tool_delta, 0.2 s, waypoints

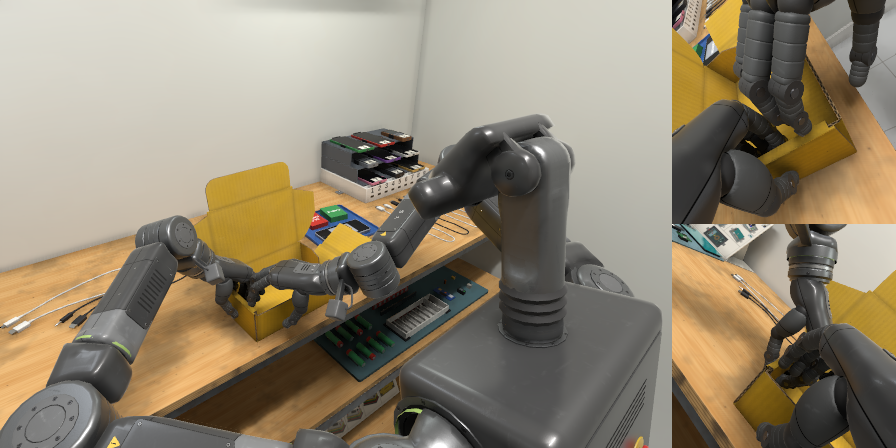R -107 497 586, -43 89 14, -84 -46 29, 58, tips 15 10 124, 21 84 125, 4 83 125, -13 83 122, -27 86 109. L -178 530 622, 0 100 -2, -68 -1 -73, 8, tips 15 -38 122, 21 -60 124, 4 -62 123, -12 -63 121, -27 -64 109. Base. Camera 1384, 1 47 88, 100 -3 0

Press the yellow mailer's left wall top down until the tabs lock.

R501492511506499500485t500500500i501484500r500500500l499500500 L500501499499500500492t504472487i499517493m500508498r500506498l500503500 B500500500
